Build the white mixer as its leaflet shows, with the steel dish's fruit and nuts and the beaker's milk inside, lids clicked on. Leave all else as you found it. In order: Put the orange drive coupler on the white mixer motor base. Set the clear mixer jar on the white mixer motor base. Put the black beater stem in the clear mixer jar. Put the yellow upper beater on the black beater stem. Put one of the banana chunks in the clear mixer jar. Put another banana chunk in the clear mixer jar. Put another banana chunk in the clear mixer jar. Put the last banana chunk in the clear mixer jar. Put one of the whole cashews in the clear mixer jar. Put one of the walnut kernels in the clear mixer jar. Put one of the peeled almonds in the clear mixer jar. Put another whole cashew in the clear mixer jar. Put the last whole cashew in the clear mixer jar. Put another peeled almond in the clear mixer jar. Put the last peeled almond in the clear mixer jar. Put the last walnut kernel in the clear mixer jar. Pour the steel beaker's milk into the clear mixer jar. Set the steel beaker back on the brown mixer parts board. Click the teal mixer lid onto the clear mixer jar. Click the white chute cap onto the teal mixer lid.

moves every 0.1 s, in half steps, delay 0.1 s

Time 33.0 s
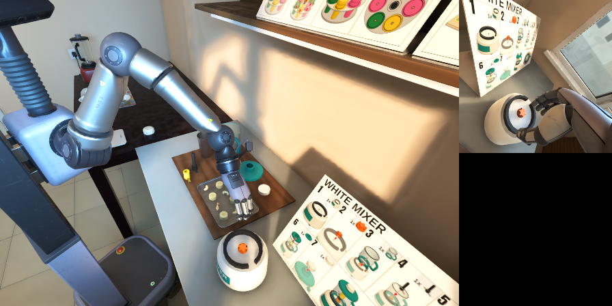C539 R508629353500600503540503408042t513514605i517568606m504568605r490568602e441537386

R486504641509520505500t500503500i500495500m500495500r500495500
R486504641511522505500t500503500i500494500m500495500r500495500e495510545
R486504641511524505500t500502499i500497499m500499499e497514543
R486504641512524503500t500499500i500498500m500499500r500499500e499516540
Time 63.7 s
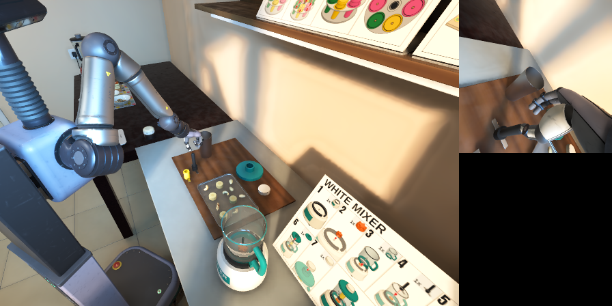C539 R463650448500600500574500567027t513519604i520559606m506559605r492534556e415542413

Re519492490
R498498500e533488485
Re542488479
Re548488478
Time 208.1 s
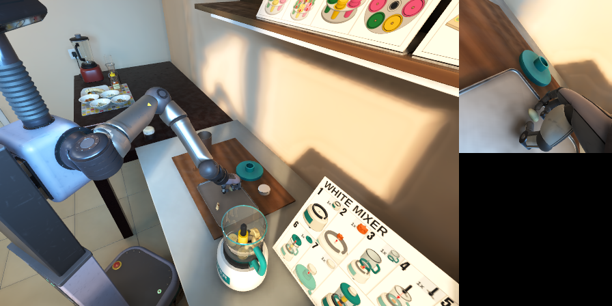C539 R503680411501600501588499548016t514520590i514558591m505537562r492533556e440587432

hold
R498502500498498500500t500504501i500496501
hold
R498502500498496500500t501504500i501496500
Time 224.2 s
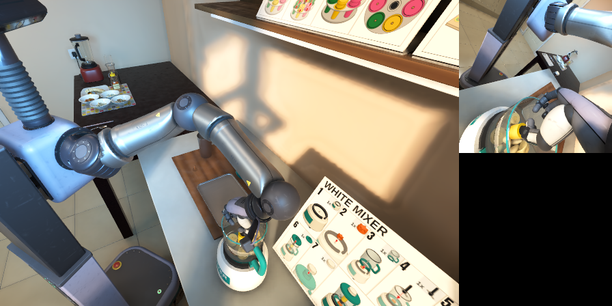C539 R504624332500600499432501574009t515523591i516553592m506537555r492535549e477566374

R497458510495458488500m499500505r500500504
R497464512497456488500
R497466512497456486500
R497466514497460488500
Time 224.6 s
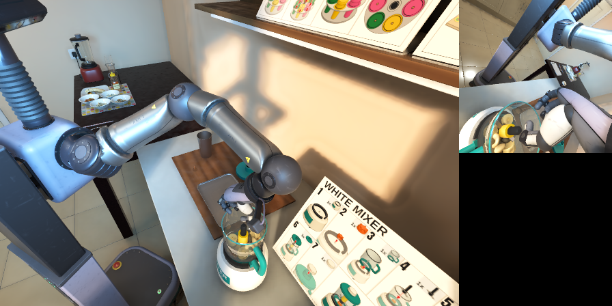C539 R504615333508600498417508555015t515520591i515559592m505537562r492534555e474561380

R495474510499472490500
R496484506498484496500
R498494502
hold
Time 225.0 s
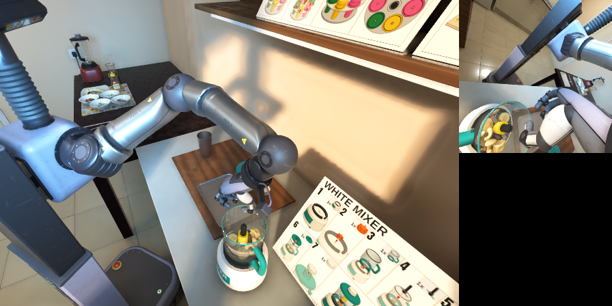C539 R504611335513599499410513542015t515520591i515559592m505537562r492534555e472559383

R500500502500500500500
hold
hold
Ri499500500
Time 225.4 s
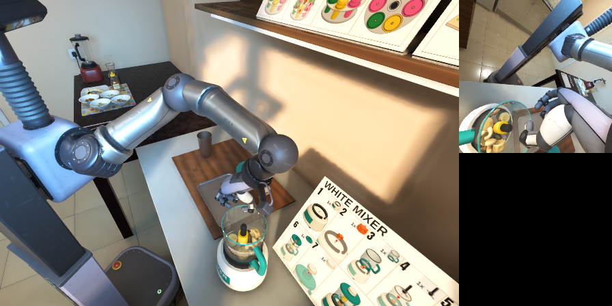C539 R504611335513599499410513541015t515520591i515559592m505537562r492534555e472559383

Rt500496505i499505506m500500507r500499503
Rt500486512i500516513m499507525r499497516
Rt501476512i503525511m498531539r498515539
Rt499476507i503521505m499550533r497544543
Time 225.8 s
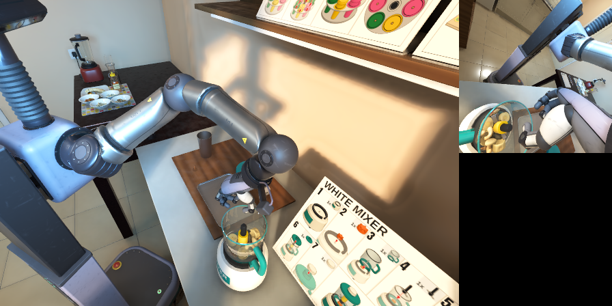C539 R504611335513599499410513541023t515515597i513566600m505537572r492532560e472559383

Rt498483501i503511501m500538518r498556528
Ri502506499m501523502
Rt499496499m500511499r500517499
Rm500507500r500507499
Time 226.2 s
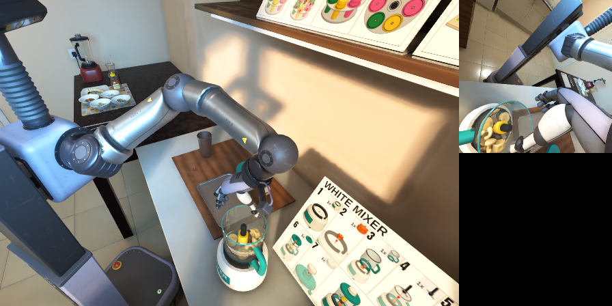C539 R504611335513599499410513541081t513491603i517588604m504584605r489586603e472559383

hold
Rm500501500
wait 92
Re495490492
Re486474481
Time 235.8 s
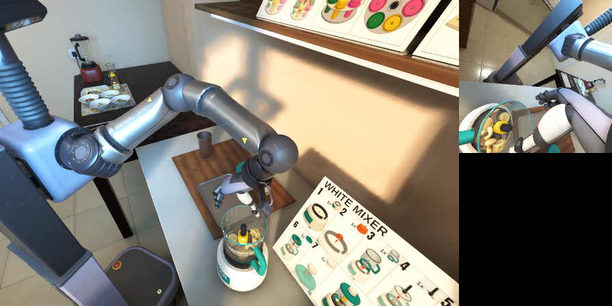C539 R504611335513599499410513541081t513489603i518590604m504590605r489590602e471558382

Re478460470
Re475456464
R498498506500496498500e476460470
R497498518500488496500e477470492
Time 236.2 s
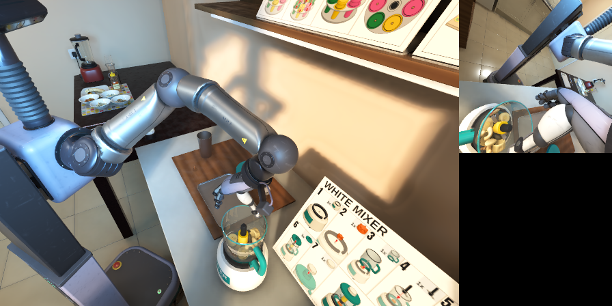C539 R504611335513599499410513541081t513489603i518590604m504590605r489590602e468552378

R495498532500476494500e477476516
R494500548501462492500
R493500558499448490500
R493500566499434490500
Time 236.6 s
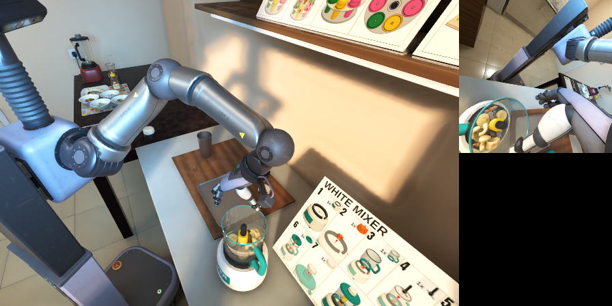C539 R504611340517599502405516527081t513489603i518590604m504590605r489590602e463548382

R492500570497420490500
R494500576497406490500
R494500578497396492500
R493500580498390494500
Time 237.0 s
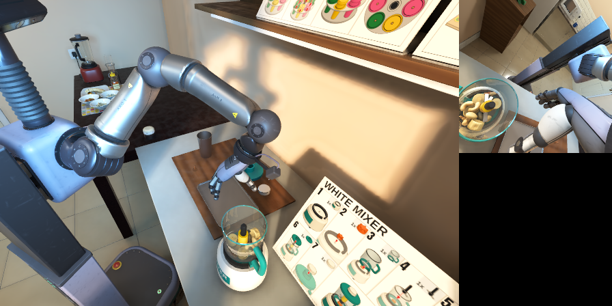C539 R503612352520597509404522481081t513489603i518590604m504590605r489590602e454544393

R494500578498386496500
R496500574498384498500
R498500572496384502500e434478523
R498500570496384506500
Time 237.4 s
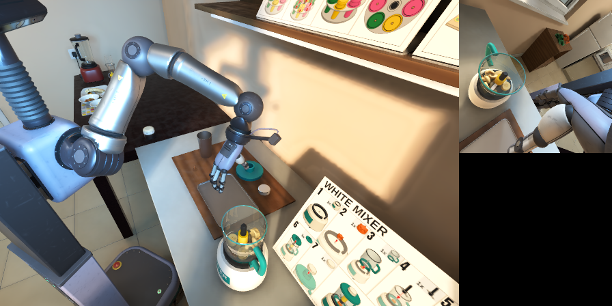C539 R503612365513597519436523427081t513489603i518590604m504590605r489590602e442540400

R498500570493384507500
R498500568491386509500
R498500568487386513500
R496500568481388514500
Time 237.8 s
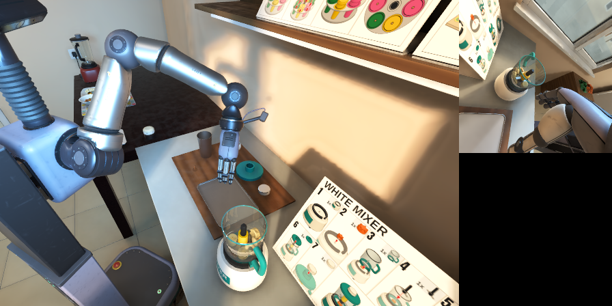C539 R502613375497598519487519403081t513489603i518590604m504590605r489590602e435538401

R494502568472388518500
R492502568468390519500e461498513
R490504567464392521500e465496505
R490506567462394523500
